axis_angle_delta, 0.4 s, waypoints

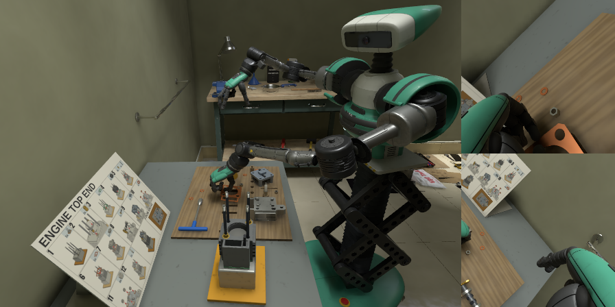R 508 -245 321, 0 1 -100, 98 17 1, 96, tips 15 -13 123, 23 104 125, 6 106 125, -10 40 66, -22 39 59. L 602 -18 34, -1 1 -100, -95 30 1, 0, tips 17 -34 106, 19 -55 107, 6 -44 70, -10 -41 63, -21 -40 56. Base. Camera 656 871 646, -10 -89 -44, -99 13 -4

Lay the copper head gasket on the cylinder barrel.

right position: 0.0 0.0 0.0; thumb: 0.0 0.0 0.0; index: 0.0 0.1 0.0; ring: 0.0 0.0 0.0; little: 0.1 0.0 -0.1
left position: 0.1 0.0 14.2; rotation: 0.72 0.61 -0.33 0.1; thumb: 0.0 -0.2 -0.2; index: 0.0 0.3 -0.1; middle: 0.0 0.0 -0.1; ring: 0.0 0.0 0.0; little: 0.0 0.0 0.0
base: 0.0 0.0 0.0
